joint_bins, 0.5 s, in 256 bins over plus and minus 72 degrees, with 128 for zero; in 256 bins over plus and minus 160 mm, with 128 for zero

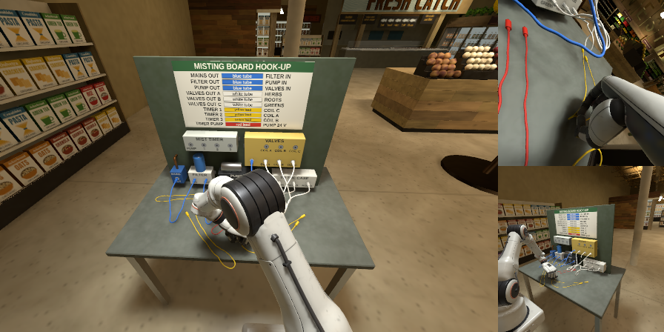R joints -39 41 98 -55 85 110, 505 218 794, -14 -4 -99, 16 -99 1, 0, tips 23 58 156, 27 73 157, 9 64 89, -14 62 79, -31 59 72. Torso joints 502. Base. Camera 29 162 1584, 80 3 -59, 4 -100 0

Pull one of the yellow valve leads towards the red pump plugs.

128 130 128 128 126 130 1 128 127 130 128 130 129 128 128 128 128 128 128 128 128 128 128 128 128 128
